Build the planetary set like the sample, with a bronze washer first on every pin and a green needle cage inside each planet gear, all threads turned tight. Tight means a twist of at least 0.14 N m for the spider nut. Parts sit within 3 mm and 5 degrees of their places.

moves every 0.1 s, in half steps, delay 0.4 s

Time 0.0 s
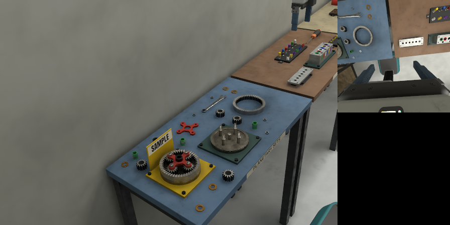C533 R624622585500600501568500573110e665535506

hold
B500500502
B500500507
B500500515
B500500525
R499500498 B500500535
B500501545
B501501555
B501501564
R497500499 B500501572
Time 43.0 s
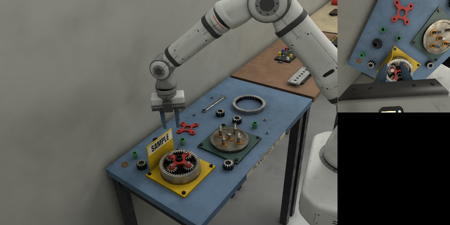C533 R480666488501600500600499503035e556556461

R385508489500442502500
R412542493500454502500
R446584495
R475612498
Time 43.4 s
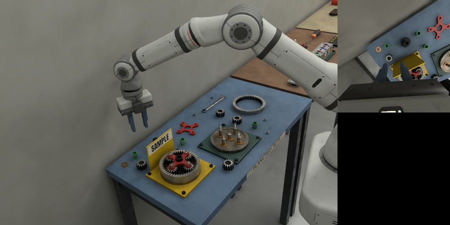C533 R453662485501600500589499545035e540572461

R492620499500500502500
R498606500
R500578500
R500544502
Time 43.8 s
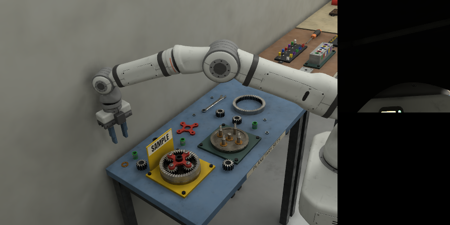C533 R437674483501600500575499567035e526595461

R500518502
hold
hold
R501512496
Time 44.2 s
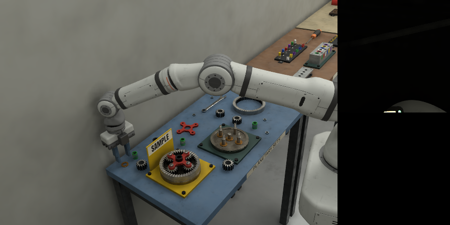C533 R436694483500600500574500567035e522605462

R501524494
R499526496
R500516500
R500508500
R500504500500500500484
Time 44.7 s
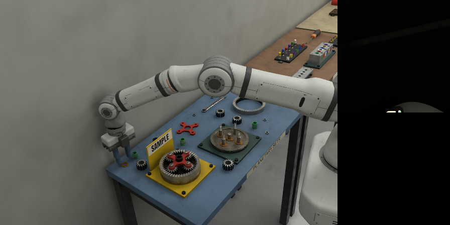C533 R437697483500600500575500567035e522608462

R500502500
hold
hold
R500496500
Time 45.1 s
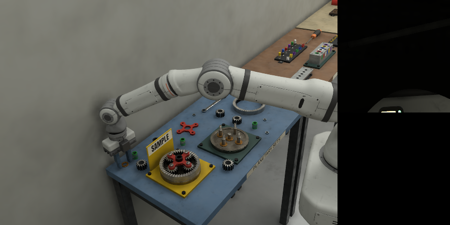C533 R436700483500600500575500567035e521609462

R500476500
R500448500
R500412500
R502388500
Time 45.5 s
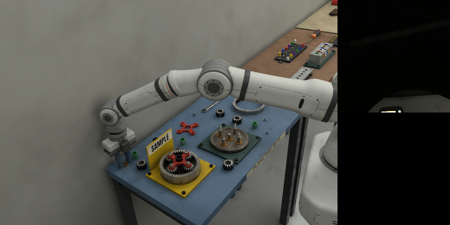C533 R436700483500600500575500567027e521609462

R506376501
R519380503500504500500
R546408510500518500500
R578440519500534498500
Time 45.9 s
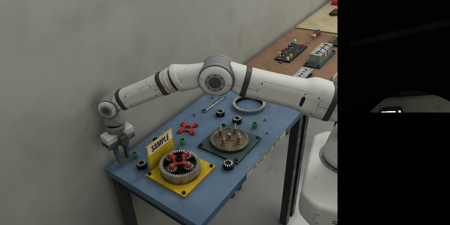C533 R436691483500600500575500567027e523604461

R606472525500544498500
R620492529500550500500
R627504529500552500500
R629506531500550498500
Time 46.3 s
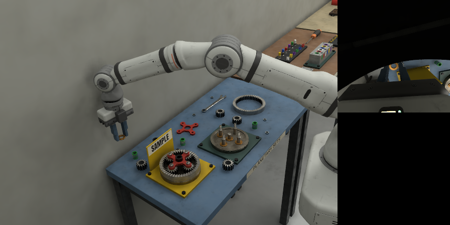C533 R441667484500600501578500563027e529589461

R627506529500550498500
R627506529500550498500
R627504529500550498500
R627504529500550498500
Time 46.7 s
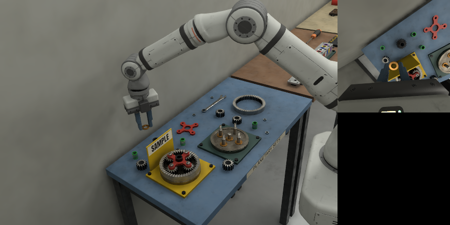C533 R464664489499600500594501533027e545567462

R627506529500552498500
R627506529500552500500
R627504531502550500500
R625504530502550498500
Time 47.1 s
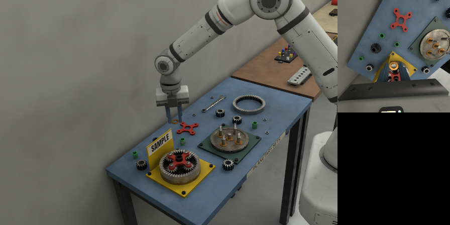C533 R490666496500600500600500497027e560554464

R616510527500550498500
R606518525500546498500
R578528519500534498500
R549534512500520498500
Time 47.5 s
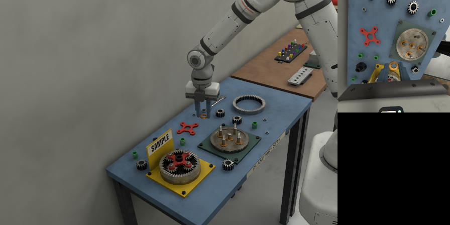C533 R516667502499600500592501461027e575546464

R525540506
R515542506502502500500
R509540503
R502534502
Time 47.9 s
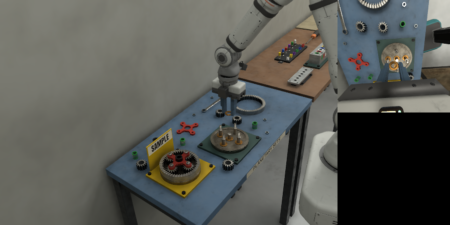C533 R538670507500600500575500434027e585542466

R500520500
R500508500
hold
hold
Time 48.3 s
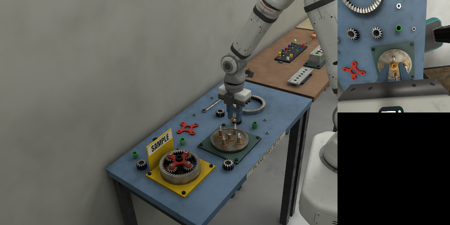C533 R542679508500600500573500431027e582545470

R502502502
R505506503
R505518503
R502530502
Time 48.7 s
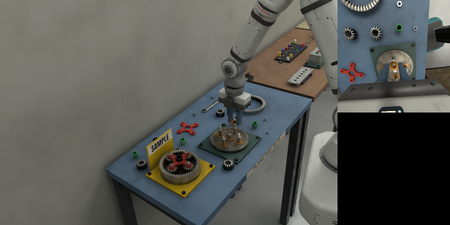C533 R542682508500600500573500432027e580546472

R500532500
R500526500
R500526500
R500532500
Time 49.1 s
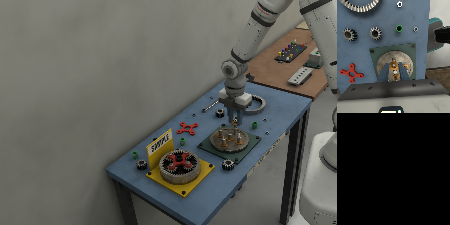C533 R543683508500600500573500432027e580547473

R500532500
R500526500
R500514500
hold
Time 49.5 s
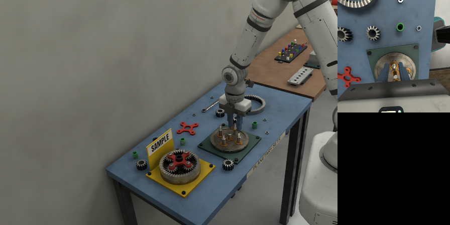C533 R543689509500600500573500432027e576550476

hold
R500502500500500500510
R500502500500500500507
hold
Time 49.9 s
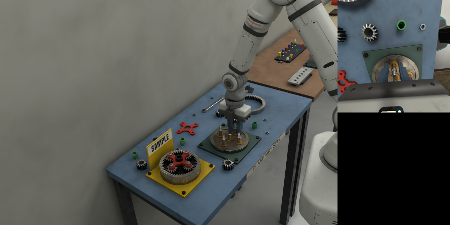C533 R543695509500600500573500432027e573553479

R500500500
R500488500
R500468500
R500444500
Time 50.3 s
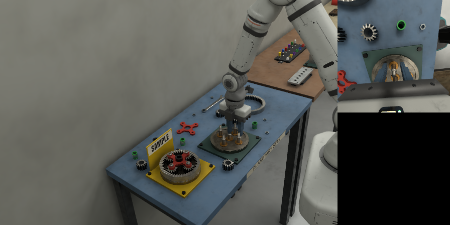C533 R543695509500600500573500432035e573553480

R502424500
R509428505500498500500
R522452512500494500500
R541490526498486500500
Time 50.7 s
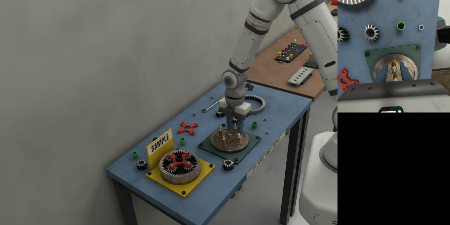C533 R543691509500600500573500432034e574551478

R559522539498480500500
R573540547500476500500
R577544548500474500500
R565540540500476500500
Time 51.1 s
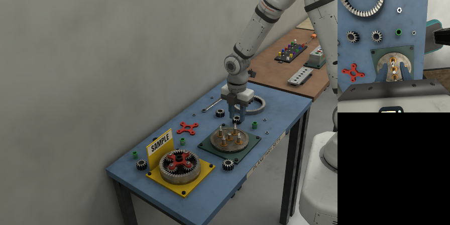C533 R547679511500600500576500435034e584544472

R545536527500484500500
R525524514502492498500
R509510507
hold
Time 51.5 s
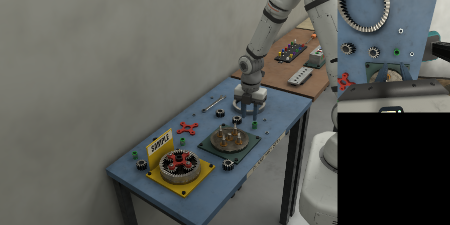C533 R561687520499600499585500448034e587547479

hold
hold
R500518500
R500534500
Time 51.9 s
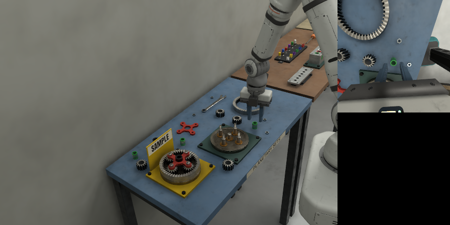C533 R565691522500600500588500452034e588550485

R498538502
R498528502500500500483
R500514500
hold
hold
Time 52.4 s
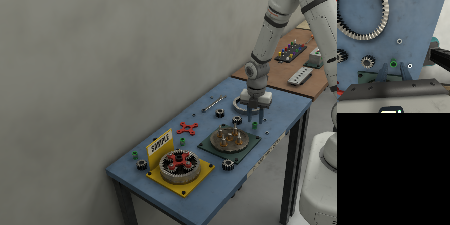C533 R565694522500600500588500452034e586552488

R500496498
R497478496
R490458491
R469442475
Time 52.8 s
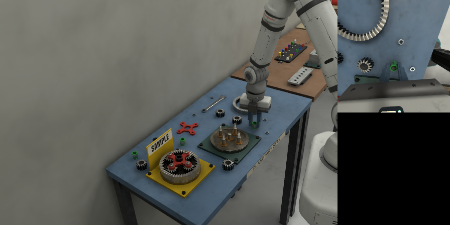C533 R565698523501600500588499452020e584554490

R446434456
R430430443
R425426440
R423426438
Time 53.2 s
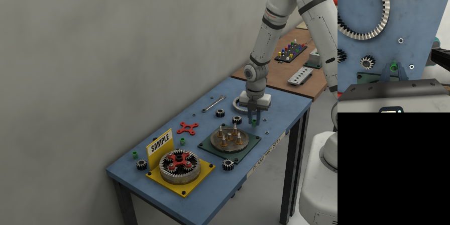C533 R564694522500600500588500452020e586551487

R422426436
R425432438
R430442443
R446474456
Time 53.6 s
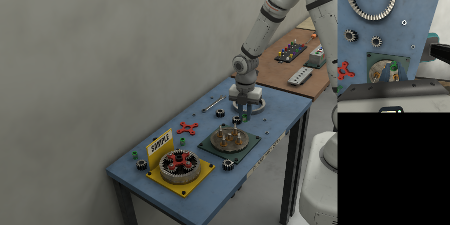C533 R551679511501600500588500452020e586544472

R461506470
R479530483
R488540492
R497544496
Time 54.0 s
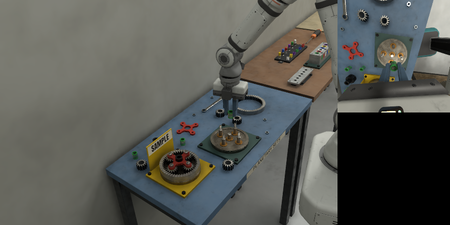C533 R536665499501600500588500452020e587540460

R498544500
R500540500
R502534500
R502520500
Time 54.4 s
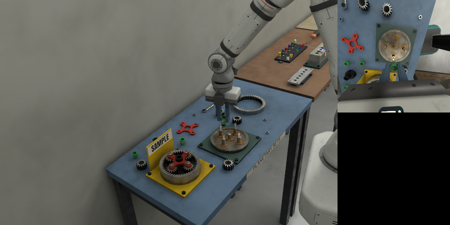C533 R530670494501600500588499452020e582542460

hold
R500500500
hold
hold
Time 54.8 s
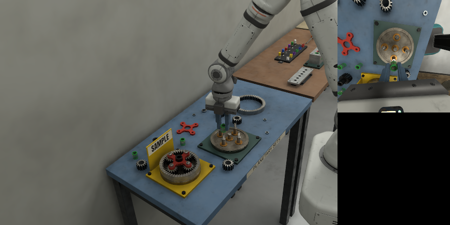C533 R530678494500600500588500452020e577545464

R498502498
R497506496
R497518496
R500530498
R500530500
R500524500
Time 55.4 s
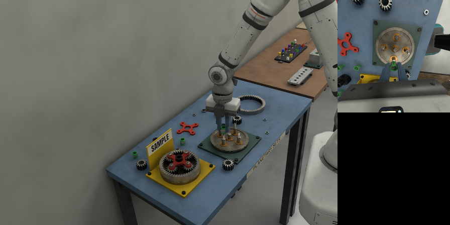C533 R530679494500600500588500452020e576545464

R500524500
R500530500
R500530500
R500524500
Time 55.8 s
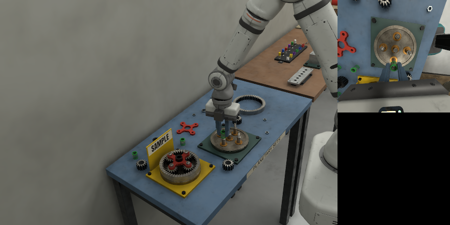C533 R529684494500600500588500452020e572548466

R500512500
hold
hold
R500500500500500500506
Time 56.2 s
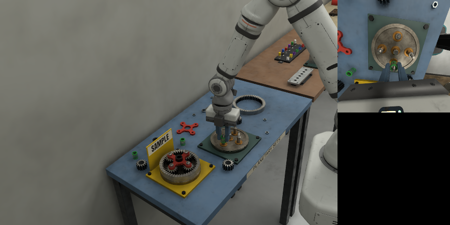C533 R529690493500600500588500452020e569551468

hold
hold
hold
R500486500
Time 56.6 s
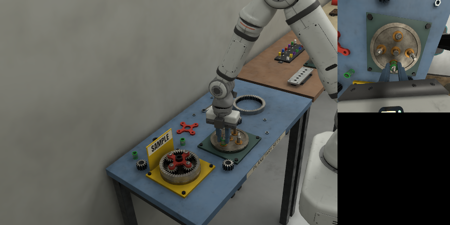C533 R529692493500600500588500452020e567551469

R500464500
R496442501
R490430504
R469448511500498500500
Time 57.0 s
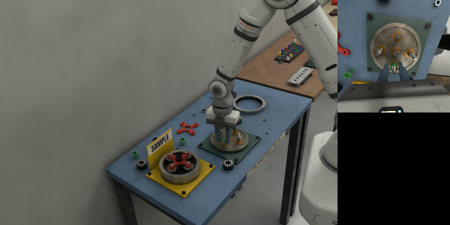C533 R529691493500600500588500452026e567551469

R441484520500496500500
R412518529500494500506
R394534534500492500500
R389538537500492500500
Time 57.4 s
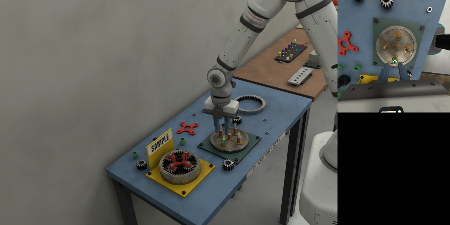C533 R527679494500600500588500453026e574546464

R391538537500492500500
R406536530500494502500
R435532521500496502500
R465522512
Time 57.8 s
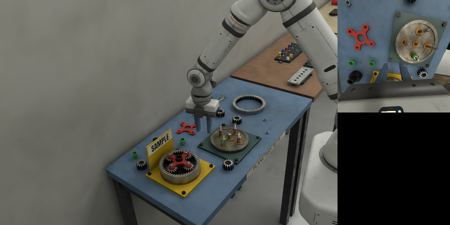C533 R509683500500600500590500457032e565553468

hold
R498502500
hold
hold
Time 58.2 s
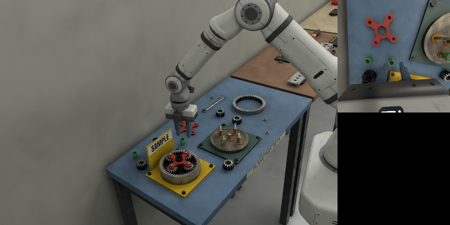C533 R493690506501600500592499460032e551565474

R500516500
R500532500
R500536498
R500528498500500500485
